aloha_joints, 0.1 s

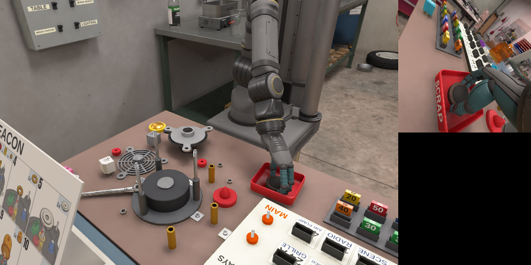R joints 14 0 50 137 48 10 -58, 342 247 18, 0 0 -100, 67 75 0, 48, tips 12 7 105, 20 68 105, 5 68 105. Torso joints 487. Base. Camera 852 441 470, -65 -55 -52, -64 77 -2
[0.242, 0.007, 0.865, 2.386, 0.838, 0.171, -1.009, 0.59, 0.012, 0.007, 0.105, 0.020, 0.068, 0.105, 0.005, 0.068, 0.105, 0.487, 0.000, 0.000, 0.000]

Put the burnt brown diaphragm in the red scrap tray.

[0.242, 0.006, 0.865, 2.386, 0.839, 0.171, -1.010, 0.41, 0.011, 0.012, 0.105, 0.020, 0.064, 0.105, 0.005, 0.066, 0.105, 0.487, 0.000, 0.000, 0.000]
